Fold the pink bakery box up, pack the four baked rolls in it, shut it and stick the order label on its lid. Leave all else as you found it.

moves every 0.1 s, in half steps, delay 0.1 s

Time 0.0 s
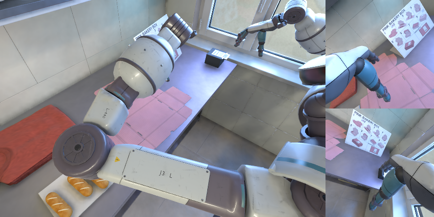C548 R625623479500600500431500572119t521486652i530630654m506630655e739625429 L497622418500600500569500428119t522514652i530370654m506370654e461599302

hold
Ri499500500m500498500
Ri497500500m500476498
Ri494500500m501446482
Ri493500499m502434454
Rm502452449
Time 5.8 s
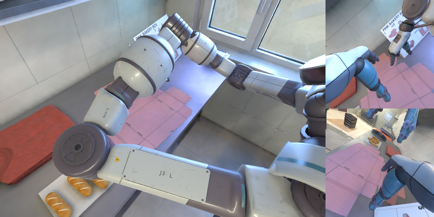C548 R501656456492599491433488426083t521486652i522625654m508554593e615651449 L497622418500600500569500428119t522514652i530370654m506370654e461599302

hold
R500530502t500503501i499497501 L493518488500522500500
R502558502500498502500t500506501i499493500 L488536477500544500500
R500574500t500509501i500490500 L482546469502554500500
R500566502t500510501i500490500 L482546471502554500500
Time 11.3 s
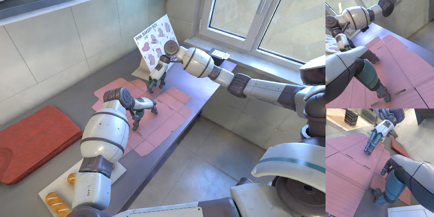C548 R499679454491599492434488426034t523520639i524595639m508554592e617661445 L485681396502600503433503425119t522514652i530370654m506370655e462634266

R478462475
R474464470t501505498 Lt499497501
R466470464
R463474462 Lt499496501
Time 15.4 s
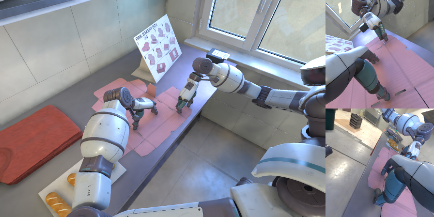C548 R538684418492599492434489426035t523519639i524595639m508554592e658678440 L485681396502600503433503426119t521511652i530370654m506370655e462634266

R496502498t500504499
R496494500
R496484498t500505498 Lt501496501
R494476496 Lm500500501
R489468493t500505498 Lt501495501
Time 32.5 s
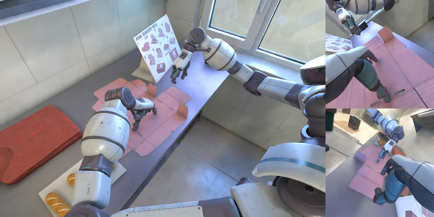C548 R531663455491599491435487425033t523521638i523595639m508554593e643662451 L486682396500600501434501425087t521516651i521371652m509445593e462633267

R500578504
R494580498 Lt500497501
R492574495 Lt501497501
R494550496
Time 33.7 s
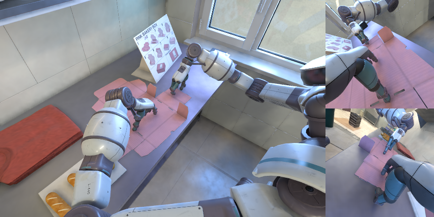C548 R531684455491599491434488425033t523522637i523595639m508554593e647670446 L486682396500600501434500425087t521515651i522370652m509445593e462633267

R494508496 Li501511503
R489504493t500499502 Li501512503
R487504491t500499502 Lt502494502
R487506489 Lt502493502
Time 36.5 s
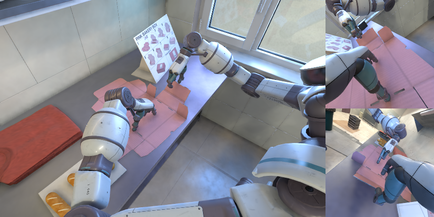C548 R526665448491599491434487426033t523522637i523595639m508554593e640664449 L485682395500600501433500425086t522514651i522371653m509445593e462633267

R461444460t500502501 Li500496498
R457444455
R453454449
R448462447t501502500
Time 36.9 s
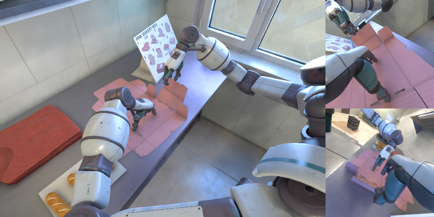C548 R518653440492599491434488425033t523522638i523595639m508554593e631660450 L485682395500600501433500425086t522515651i522372653m509445593e462633267

R446474443 Li500495498
R448484445 Lt500494501
R451498449t500501500
R453510451
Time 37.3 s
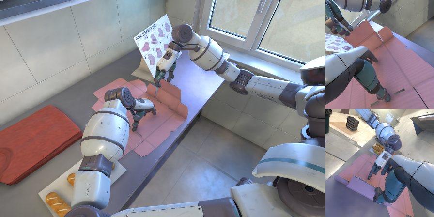C548 R507648428492599491435488425032t524522638i523595639m508554593e620658448 L485682395500600501433500425086t522514651i522371653m509445593e462633267

R455526453t500500499
R459532457 Lt500494501
R472498472
R489458491t500499500
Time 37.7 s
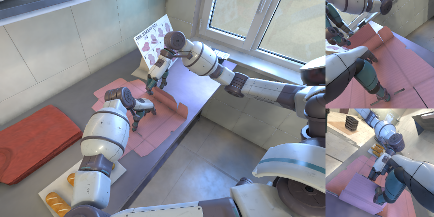C548 R499652418492599491435488425032t523522637i523595639m508554593e612660444 L485682395499600500434500425086t522514651i522371653m509445593e462633267

R498456500
R498484502t500499501
hold
hold
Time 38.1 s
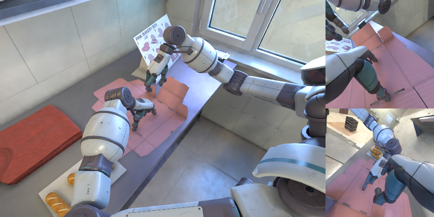C548 R498645417491599491435488425033t523521638i523595639m508554593e609657444 L485682395499600500434500425086t521514651i522370653m509445593e462633267

hold
hold
R498504504
R496506506
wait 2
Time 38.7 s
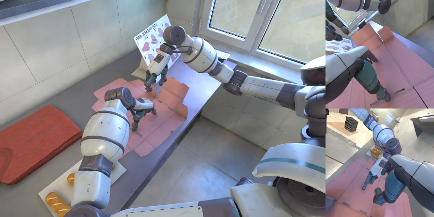C548 R498645417491599491435487425034t523521638i523595639m508554593e609657444 L485682395499600500434500425086t522514651i522370653m509445593e462633267

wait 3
Rt500500501i500501502
Rt501494507i499509509
Rt502482514i498521514
Rt497472512i499528510 Li500497498
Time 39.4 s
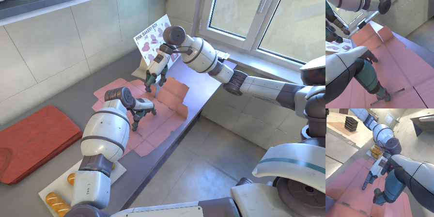C548 R498645417491599491435487425041t524517643i523602646m508554593e609657444 L485682395499600500434500425086t522514651i522370653m509445593e462633267

Rt499474506i500523503
Rt501483500
Rt500493500
Rt498497500
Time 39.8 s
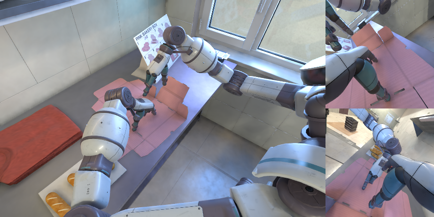C548 R498645417491599491435487425084t524488652i522630653m508554593e609657444 L485682395499600500433500425085t522514651i522371653m509445593e462633267

Li500496498
R498504504t499508501i500491502 L502516502i500496498
R498508504t499512502i499488502 L500496500i500495497
R498512502t500508501 L488472497
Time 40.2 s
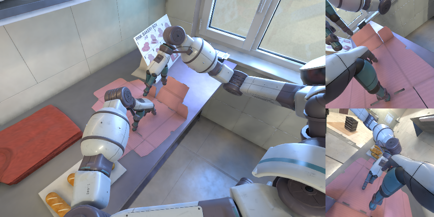C548 R498645418491599491435487425080t522489652i522625654m508554593e609657444 L485682395500600500433500425084t521513651i521371653m509445593e462633267

R500510500i500495500 L457452491506500494500t500496501
R500508498 L427444483508500493500t500503500i500498499
R500510498t500499499 L404454478509500491500t500505500i500499500
R498510500t500500499 L398470481507500491500t500505500e499488484
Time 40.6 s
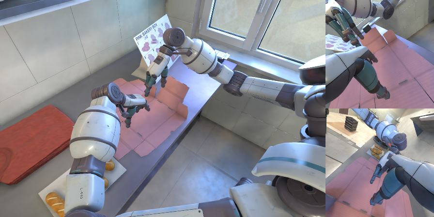C548 R498648418491599491435487425069t522497654i522617654m508554593e610658444 L475672393503600504433506426081t522510652i522372653m509445593e461631264

Ri500499500 L415482486506500494500e499490490
R500502500t500504501i500495501m500500499 L441486490504500496500t500501500e500494496
Rt500501500i500500501m500500501 L472492494
Rt500501500i500502500m500500501
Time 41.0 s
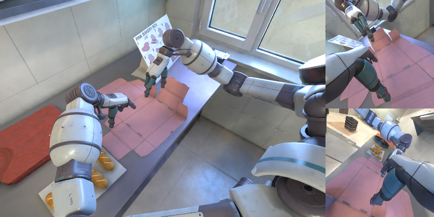C548 R498649418491599491435487425066t522498654i522614655m508554592e610658444 L459668390509599509434513426086t522514652i522370653m509445593e461629261

Rt500501499i500502499 L500500500500500502500
hold
Rt499501500m500500499
hold
R502498498
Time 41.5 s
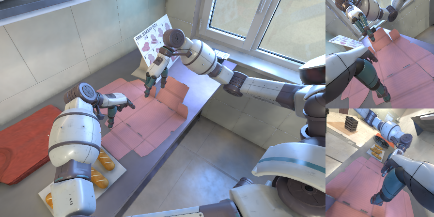C548 R498649418492599491435487425066t522499653i522616654m508554593e610658444 L459668390508599509434512426086t521514652i522370653m509445593e461629261

hold
hold
hold
R502524496502500498500t500497500i500503501 L468508500t500495501i500503501
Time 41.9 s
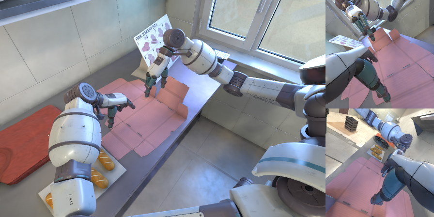C548 R498648417491599491435487425065t521499653i522616654m508554593e610658444 L459668390508599509434512426086t521514652i522370653m509445593e461629261

R503550490504500496500 L434514498t500491501i500507502
R505582484506500494500t500498500i500502500 L420516499t500489501i500510502
R507602482508500493500 L426516499t500488501i500511501
R511612479508500493500 L454508499i500510500
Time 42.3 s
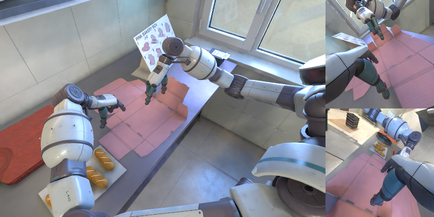C548 R499661415495600494434492425070t521497653i522619655m508554593e612662442 L446671389509599509434513426072t522505653i522379655m509445593e461630265

R511604479508500493500e529536488 L484502501i500510500
R507576487 Lt500498498i500510500
R504544496 Lt500495499i500510496
R500528500 Lt500492500i501510491
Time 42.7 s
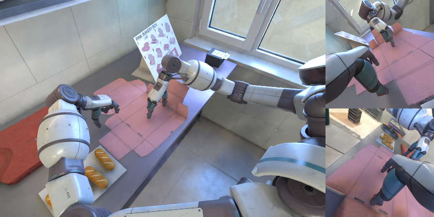C548 R501680412499600498434498425070t521497653i522619654m508554593e618670439 L442671389508599509434512426057t522497653i522393655m509445593e461630267

R500528500 Lt500492499
R500528500 Lt501490493i501504492
Rt501502500 Lt502489485i501504492
R500526504496500502500 Lt502491494i500504498m500500499
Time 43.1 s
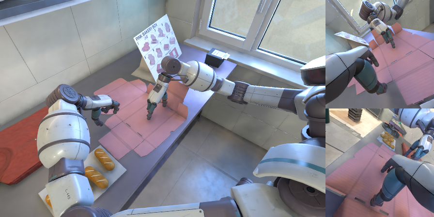C548 R501681412499600500434500425071t520495653i521619654m508554593e617670439 L442671389508599509434512426040t523484650i523403644m509445593e461630267

R500526504 Lt500490502i502511494m500500497
Lt499502501i500500499m500501500
Rt502503501i500499501 Lt499500494i499498500m500500501
L496504502t499495495i500503500m500500499
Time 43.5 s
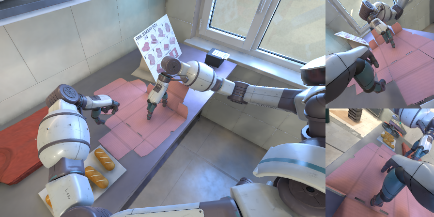C548 R501681412499600500434500425071t521495653i521620654m508554593e617670439 L442671389508599509434512426030t523477646i524409639m509446592e461630267

L494506504t500485496i502513496m500501496
Rt502504501i500499500 Lt501503497i500497499m500500501
Rt501505501
Rt501508501i500495501m500500498 Lt500510498
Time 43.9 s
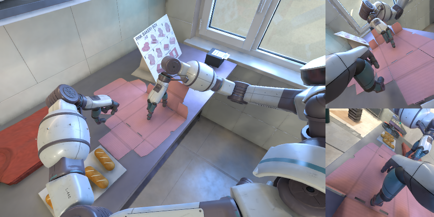C548 R501681412499600500434500425071t521496653i521619655m508554593e617670439 L442671389508599509434512426023t523472640i524411638m509446591e461630268

Rt501513502i501490502m500499496
Rt501512502 L498512504t500501499e500496498
Rm500500496 L498534506e500504502
Rt501514502i501489502m500500496 L499550508
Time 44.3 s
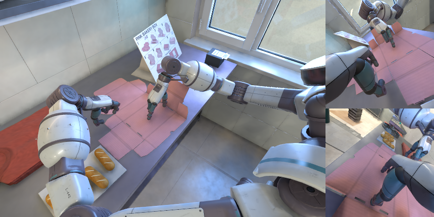C548 R501681412499600500434500425070t521496653i522619655m508554589e617670439 L442673390508599509434512426034t523479638i524405639m509446593e461630267

Rt501518502i501485502m500500496 L501554508
Rt501520502i501483502m500500496 L502544506
Rt501522501i501482501m501500496 L502530504
Ri501483501m501500496 L498520504
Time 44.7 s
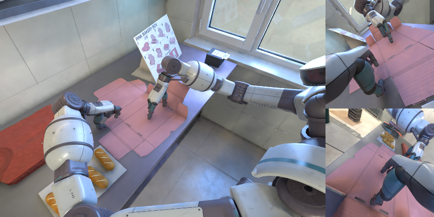C548 R501680412499600500434499425067t521497654i521615656m508554584e618670439 L443682391508599509434512426034t524479638i524405639m509446593e462634268

Rt501520501i501486501m500500497 L496516502
Rt501516501i501491501m500501497 L498516502
Rt501510501i501496500
Rt500507501i500499500m500502498
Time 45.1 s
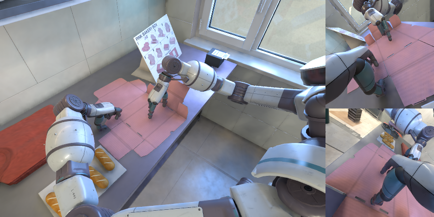C548 R501680412499600499434499425065t521498653i521612656m509555579e618670439 L442684391508599509434512426034t524479637i524405639m509446593e462635268

Rt500505501i500501500m500501500
Rt500504501i500502500m500500502
Rt500503500i500504499m500499504 L498506504
Rt500502500i500505499m500499505 L503504508t500500501
Rm500499505 L505504512
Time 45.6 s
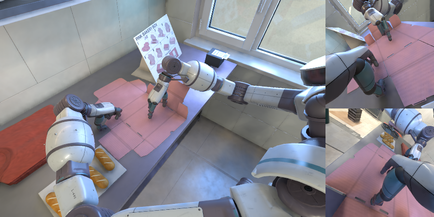C548 R501680412499600499434499425066t521497653i521612656m509555581e618671439 L443684391508599509434512426033t523479637i524405639m509446593e462635269

Rt500501501i500506500m500500505 L507504514
Rm500500504 L507504512
Rm500500504 L507506512
Rt501505501i501499500
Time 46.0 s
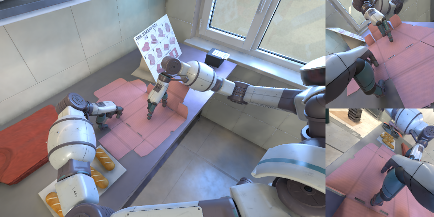C548 R501681412499600500434499425069t520496653i521617655m509554587e618670439 L444684393507599509434512426035t523481639i524405639m509446593e462635270

Rt501510501i501494500m499500500 L505508510t500497499
Rt501517501i501486501m500500497
Rt501521501i501482501m500500496 Lt500496498
Rt501518502i501486502m500500496 Lt501495498
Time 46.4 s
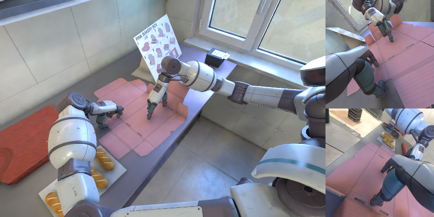C548 R501681412499600500434499425070t521495653i521617655m509554587e618670439 L444684393507599509434511426036t523482639i524405639m509446593e462635270

Rt501511501i501494501m500500496 L502506506
Rt501508501i501498500m500500496 L502498506t501494498
Rt501506501i501500500m500500497 L505490508t500494498e498490500
Rt500505501i500501500m500501499 L507480510t500494497
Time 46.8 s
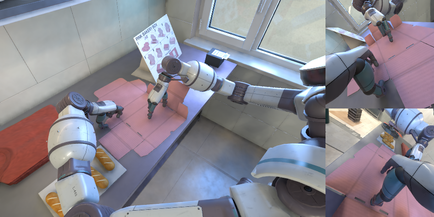C548 R501680412499600500434499425067t521496653i521614655m509554582e618671439 L444683393507599509434511426036t523481639i524405639m509446593e462635270

Rt500504501i500502500m500500502 L509472511t500493497
Rt500503501i500503500m500500504 L511466515
Rm500500504 L515462521
Ri501504499m500500504 L522462527t501494497
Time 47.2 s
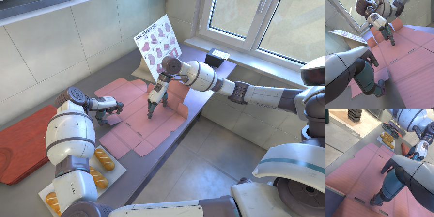C548 R501680412499600499434499425068t521496653i521613655m509555584e618670439 L445676394507599509434511426034t523479638i524405639m509446593e461632270

Rt500503500m500500504 L528466534
L533474540
Ri501504500 L535484544t502497500e498492528
Rm500500501 L537496548e500498530
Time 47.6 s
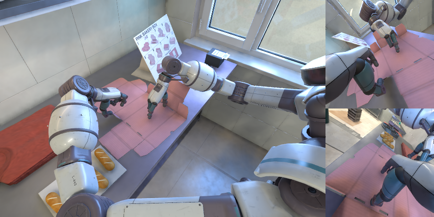C548 R501681412499600500434499425068t521496653i521614655m509555588e618670439 L451668400507599509434511426030t523475635i524405639m509446593e461630274

L537506548t502500502e502504530
Rt500502501m500500501 L535518544e504510528
Rm500500501 L533528540t502503502e504514526
L528538534t501505503e505518522
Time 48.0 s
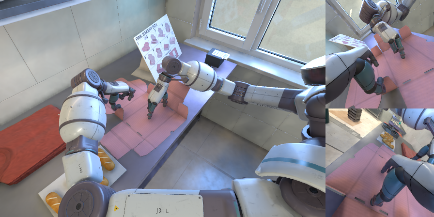C548 R501681412499600500434499425069t521496653i521616655m509554589e618670439 L459668409507599509434511426027t523472635i524405639m509446593e461629281

Rm500500501 L524544530t501508504e507522518
L518542527t500506503e507520516
L516540523t500504501e507518514
L511542519t499503500e507518510
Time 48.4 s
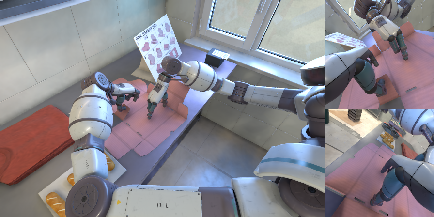C548 R501681412499600500434499425069t521496653i521616655m509554590e618670439 L464675415508599509434512426034t524479639i524405639m509446593e462633285

Rt500503500 L500522506e502508502
Rm500500499 L481470483t499501500e493484484
L463424460t499500500e488464467
L456416445t500499500e487462457
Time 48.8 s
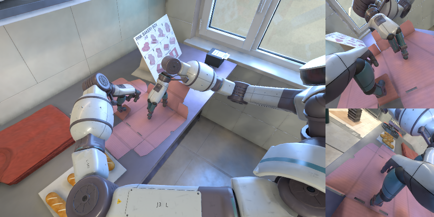C548 R501681412499600500434499425069t522496653i522616655m509555590e618670439 L463674414508599509434512426036t523481638i524405639m509446593e462634286

L457438433t500498499e490470445
Rm500500501 L458474415e495482426
Rt500502501 L459498400e500490412
Ri500502500 L467510396e504492408
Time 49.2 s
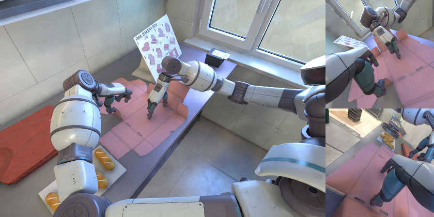C548 R501681412499600500434499425069t522496653i521616655m509554590e618670439 L455662397507599510434512426034t523479638i524405639m509446593e460627273

L487518401
L524526410
Rt500505501i500501500 L555534420
Rt500508501i500497500m500500497 L573538425e522492406
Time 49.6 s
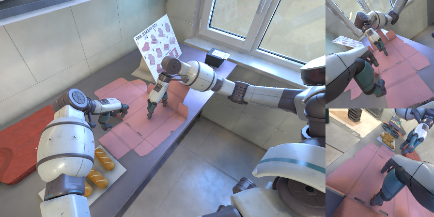C548 R501680412499600500434499425069t521495653i521616655m509554591e618670439 L456666376507599510434512426034t523479637i524405639m509446593e462626252

Rt500510501i501495501m500500496 L579540427e524486408
Ri501494501m500500496 L581540426e528486410
Rt500509501i501495501m500500496 L576548435e527486424
Rt500508501i500497500m500500496 L563562458
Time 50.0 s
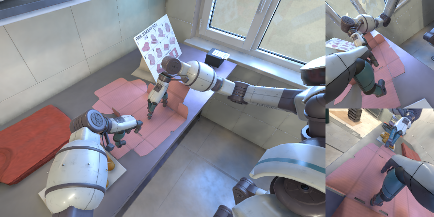C548 R501681412499600500434499425069t521496653i521616655m509555586e618670439 L473674360507599509434511426034t523479637i524405639m509446593e467624232

Rt500507501m500500496 L547566481
Rt501506501i501499500 L526550498
Rt501505501m500501500 L511526507
Rt500504500i501500500m500500503 L507510514
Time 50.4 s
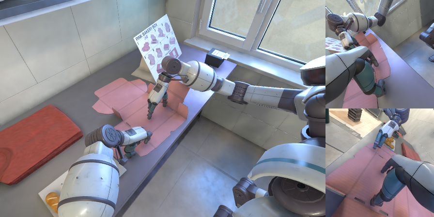C548 R501681412499600500434499425069t521495653i521616655m509555582e618670439 L482685356507599509434512426034t523479637i524405639m509446593e470624225

Ri500501500m500500504 L509506515t500500501
Rt500503501m500499504 L507506516
Rm500500503 L505506512
Ri500502500m500500503 L505508510t500498500
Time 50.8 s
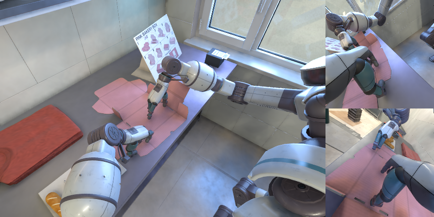C548 R501681412499600500434499425070t521495653i521616655m509554586e618670439 L483684358507599509434511426036t524481638i524405639m509446593e470625226

Rm500500503 Lt500497500
Lt500496499
Rt500505501i500501500
Rt500508501i501498501m500500498 L503506508t500495498
Ri501497501m500500496 L503500508t500494498
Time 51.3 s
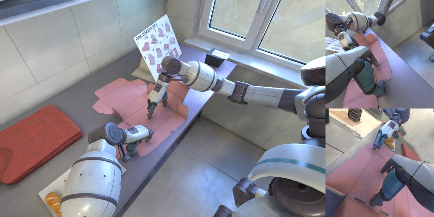C548 R501681412499600500434499425069t521495653i521615655m509554590e618670439 L483684358507599508434511426036t524481639i524405639m509446593e470625226

Rt500510501i501496500 L503490508
Rt501513501i501493500m500500496 L503480508t499494498
Rt501514502i501492501m500500496 L505470512
Rt500511502i500495501m500500496 L509466515t498493497
